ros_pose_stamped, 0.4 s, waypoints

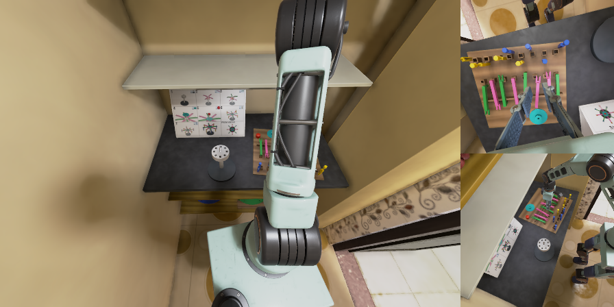R 460 -246 164, -1 0 -100, 15 99 0, 28. Camera -7 118 753, 59 -13 -80, -22 -98 0
pose: {position: {x: 0.4598, y: -0.2459, z: 0.1636}, orientation: {x: -0.077, y: -0.997, z: 0.002, w: 0.003}}
gripper: {position: 0.0276}

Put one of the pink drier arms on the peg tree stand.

pose: {position: {x: 0.4619, y: -0.3354, z: 0.1177}, orientation: {x: -0.149, y: -0.989, z: 0.007, w: 0.002}}
